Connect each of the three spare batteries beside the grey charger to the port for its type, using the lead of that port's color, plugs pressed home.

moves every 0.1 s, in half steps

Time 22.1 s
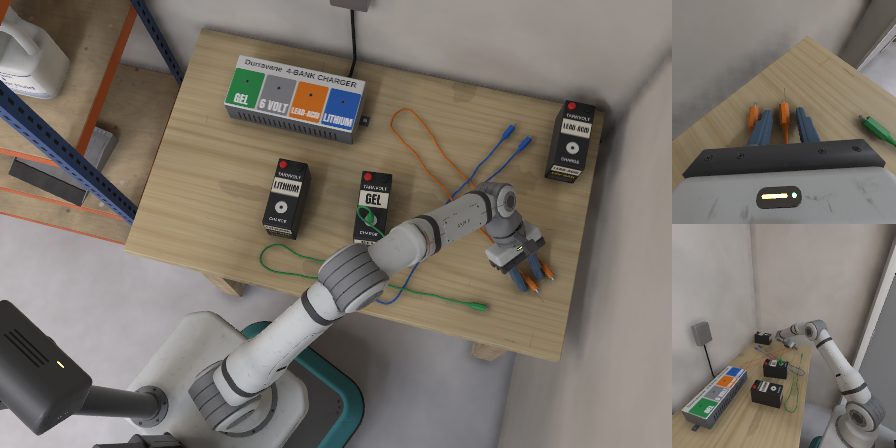C574 R583882327542571444420500440034e491799312

hold
hold
hold
hold
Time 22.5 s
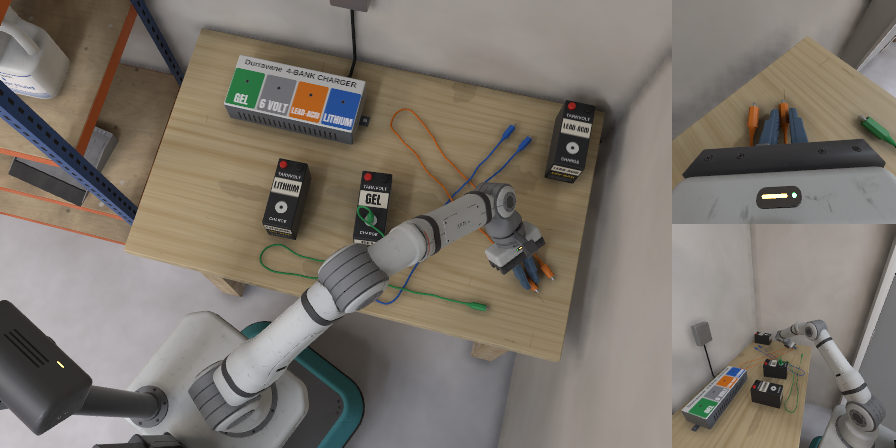C574 R583882327542571444420500440014e490799312

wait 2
R493472507502498498500
R484444517507498495500
R462424541520494484500
R440430563532492477500
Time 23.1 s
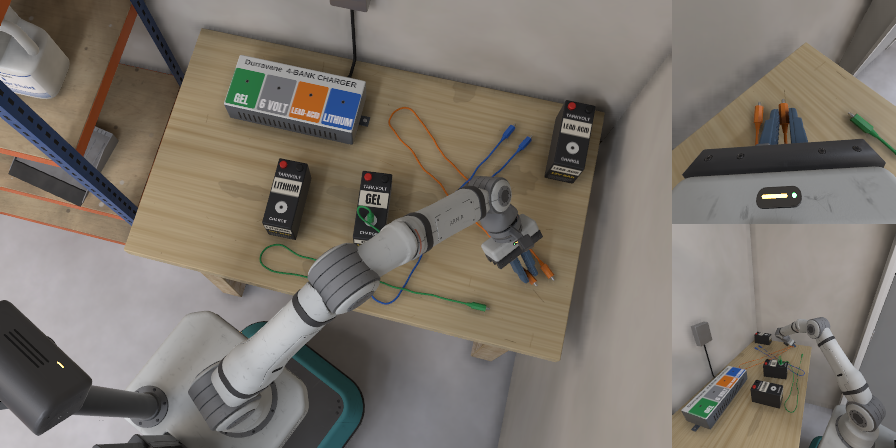C574 R580873331547572449421507439013e485792310

R420440581542488476500
R411452590548490478500
R407462594552490485500
R404468597553490491500
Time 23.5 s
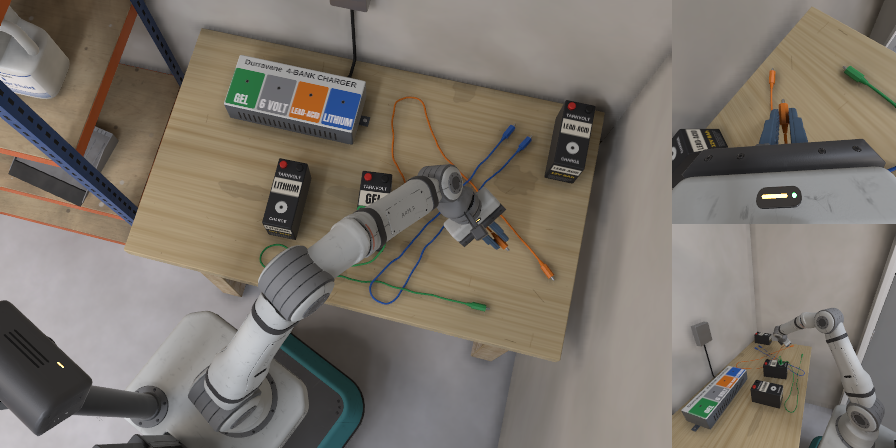C574 R562863348561576476429538440013e466777305

R400470597553490497500
R398470597552492503500
R396472599552492507500
R396472599551492513500
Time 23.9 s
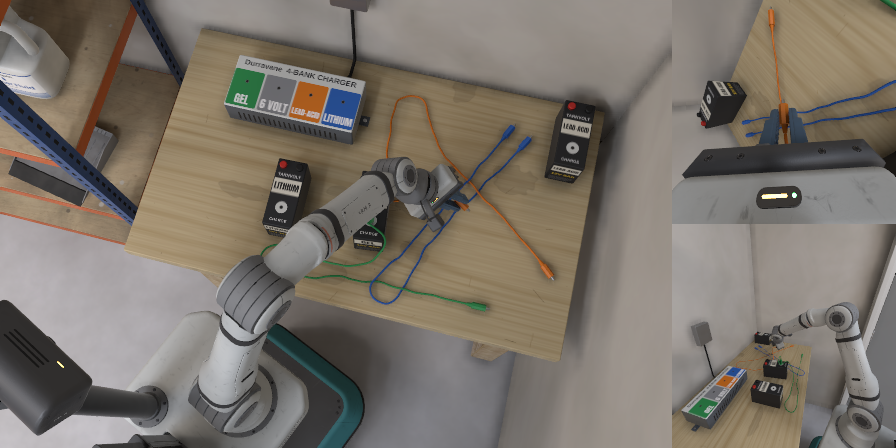C574 R545857365562578504433556452013e453769299

R394476598549492517500
R394476596546492522500
R395478594542492526500
R399478593540492528500
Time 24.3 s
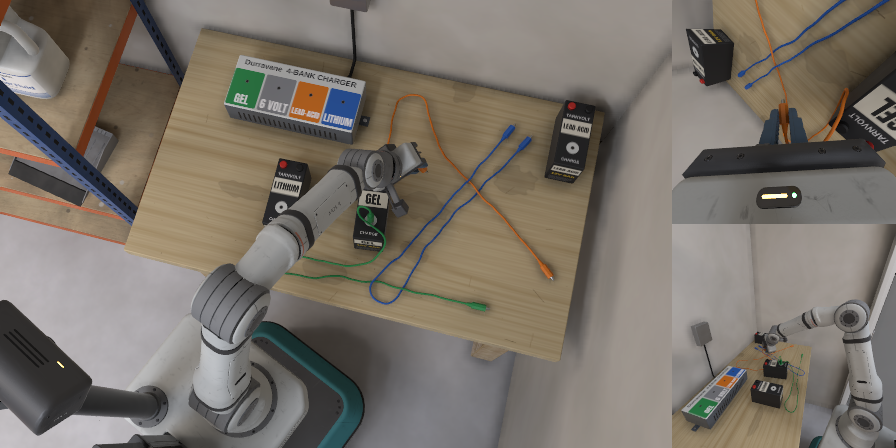C574 R520851386549579536426560469013e445766295

R401480589535492529500
R406482583531492533500
R410484578527494535500
R412488576525494535500
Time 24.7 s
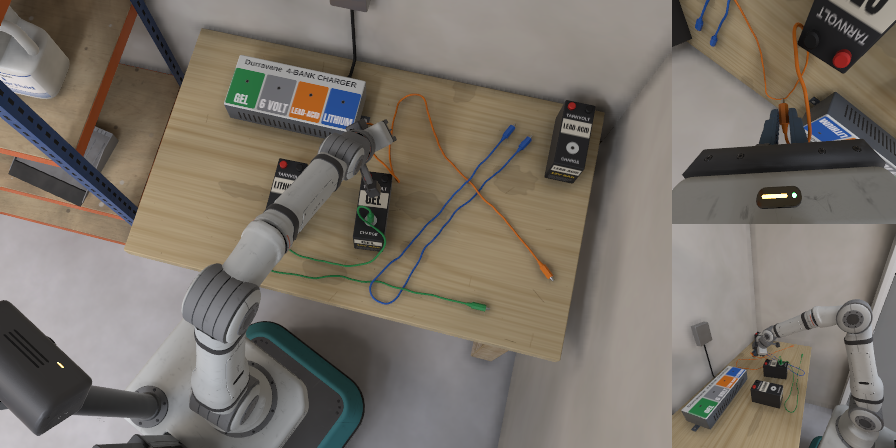C574 R501848403530578555416549478013e442766296

R408490578520492538500
R406492577518490542500
R400496583516490546500
R396504584513490549500
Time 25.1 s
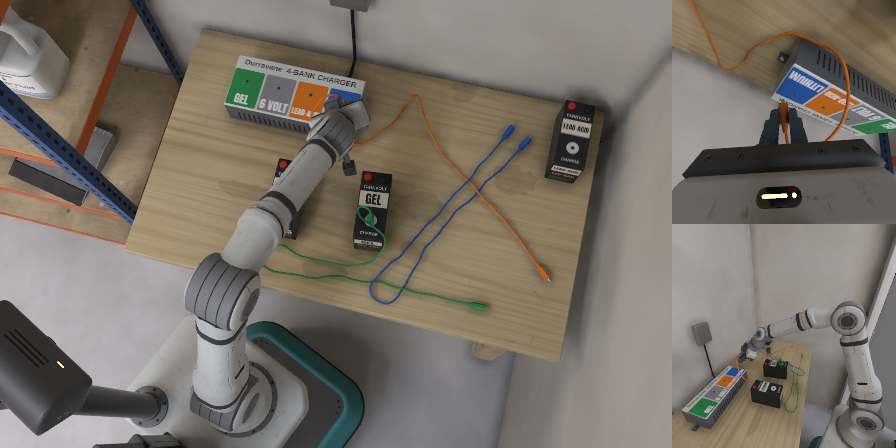C574 R482846418506575566406527478013e442768301

R402516577507488549500
R418530564504488543500
R446540541502492526500
R472540523501496512500
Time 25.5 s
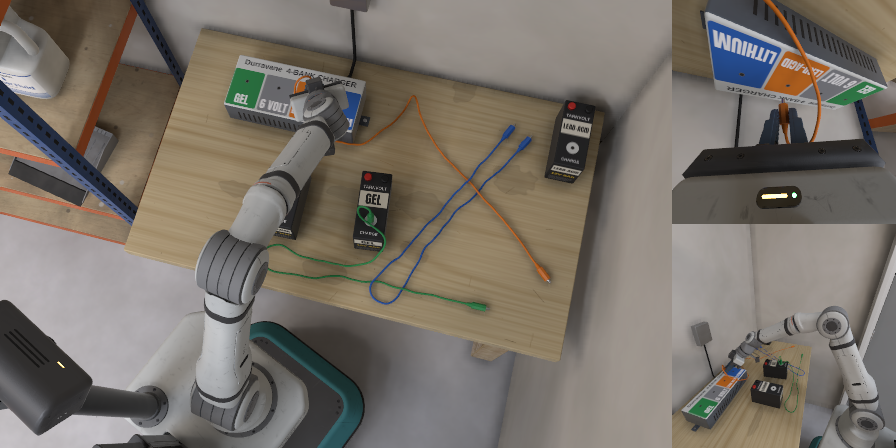C574 R466851430481571568404502472013e444773312

R489526507
R498512502500500502500
hold
R500498500
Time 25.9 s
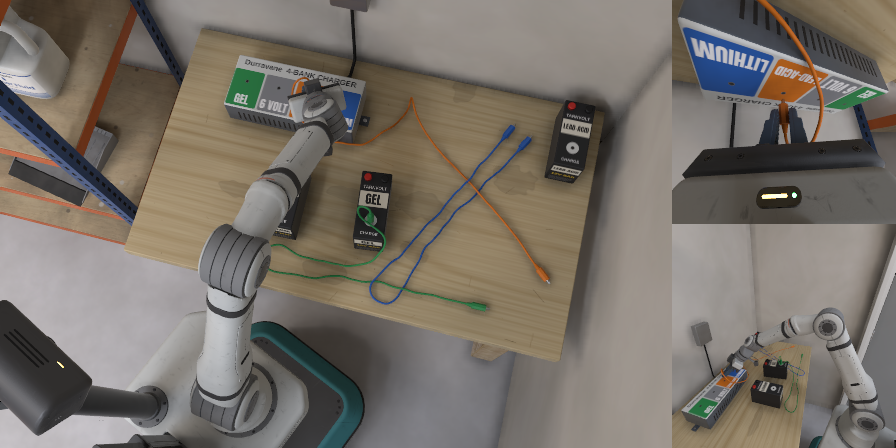C574 R464855431480571568404500472013e445774314

hold
R498500502
R498504504
R498510504
